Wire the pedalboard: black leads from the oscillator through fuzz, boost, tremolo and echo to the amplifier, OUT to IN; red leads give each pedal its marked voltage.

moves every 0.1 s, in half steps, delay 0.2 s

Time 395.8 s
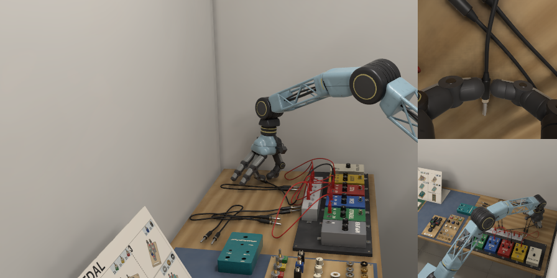C515 R546675722493600496413492452006t500484658i530624657m500513660r470624657e620571639

R500504500
R500508500498500501500
R500512500
R500512500
R500512500
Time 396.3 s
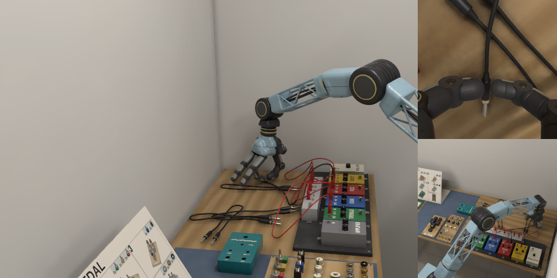C515 R546676722492600496413491452006t500484658i530624657m500513660r470624657e620571640

R500512500
R500512500
R500500500
hold
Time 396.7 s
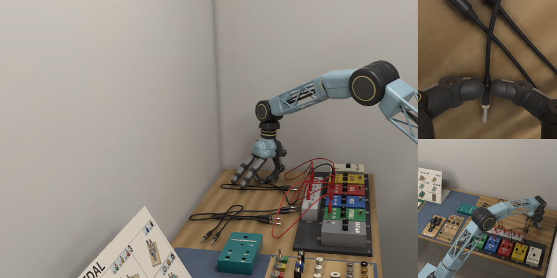C515 R546678722492600496413491452006t500484658i530624657m500513660r470624657e620572640

hold
Rm500500499
hold
hold
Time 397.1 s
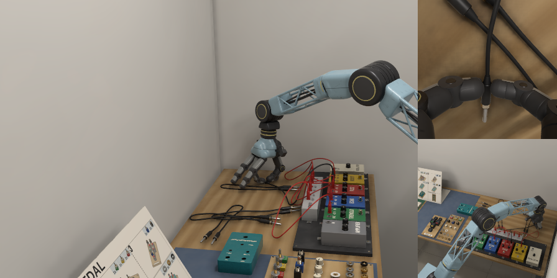C515 R546678722492600496413491452006t500484658i530624657m500514660r470624657e620572640

hold
R500498500
Rm500499500
R500498500m500496500
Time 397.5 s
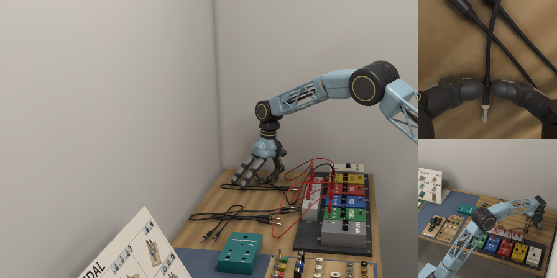C515 R546678722492600496413491452007t500484658i530624657m500514660r470624657e620572640

hold
Rm500500501
Rt500503499i500498502m500497498r500498502
Rt500504498i500494505m500495497r500493506
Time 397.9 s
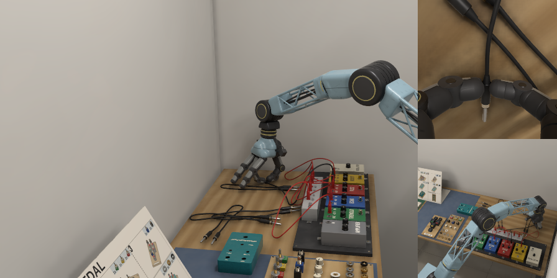C515 R546678722492600496413491452005t500484658i530624657m500512660r470624657e620572640

Rt500503498i500493506m500496497
Rt500505498i500492506m500494497r500492506
Ri500492506r500492506
Ri500492506m500493496r500492506
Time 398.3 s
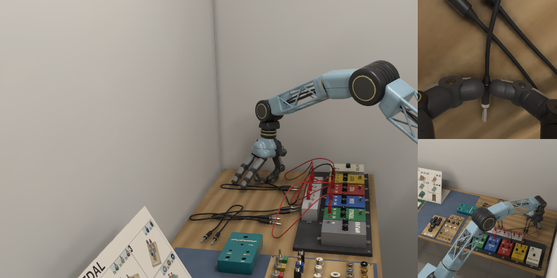C515 R546678722492600496413491452005t500484658i530620661m500512660r470620661e620572640

R500498500t500506497i500492505m500492495r500492505
R500492500i500492505m500491495r500492505
R502486499t500507496i500492505m500490494r500493504
R502474499i500492505r500492505
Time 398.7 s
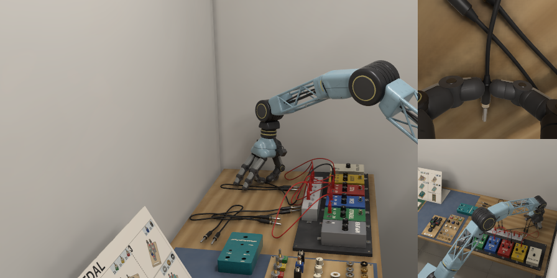C515 R546678722492600496413491452005t500484658i530611668m500513660r470610668e620572640

R500468500i500492505r500492504
R500476500
hold
Rr500496502
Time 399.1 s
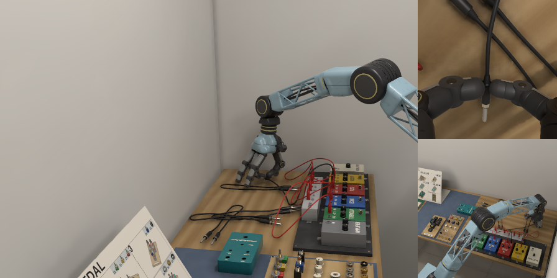C515 R546673722492600496413491452005t500485658i530601674m500513660r470601674e621570639

hold
R499496498
R501478491500512500500
R499460483500526500500
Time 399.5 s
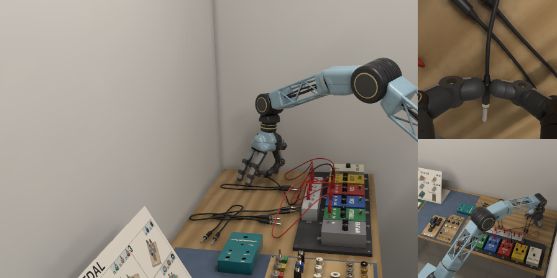C515 R546672722492600496413491452005t500485658i530598675m500513660r470595676e621570639

R502452478498538501500
R501460476496546500500
R505470481493552499500
R504480483490552498500
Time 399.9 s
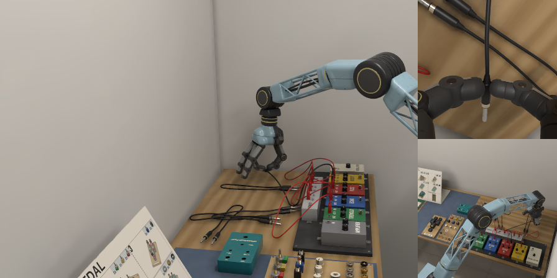C515 R546664718491600497404491473005t500485658i530598675m500513660r470595676e622566635

R505486487490552498500
R505488487491552499500
R506488484492550501500
R507490486490550502500
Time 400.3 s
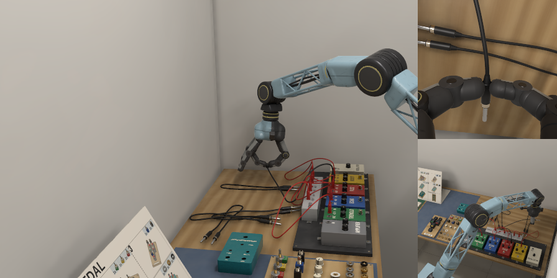C515 R547660715491599494401492513005t500485658i530598675m500513660r470595676e622563631

R508492488491550504500e500486480
R507492486491552504500
R506492484491552504500
R508494488493550505500
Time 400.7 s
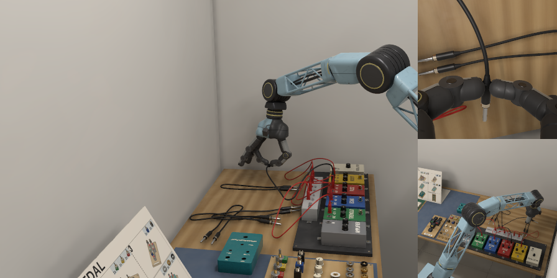C515 R549658712486599492414492550005t500485658i530598675m500513660r470595676e622560627

R508494488494550507500
R509492485492550508500
R512494486493552509500
R512494486495552509500
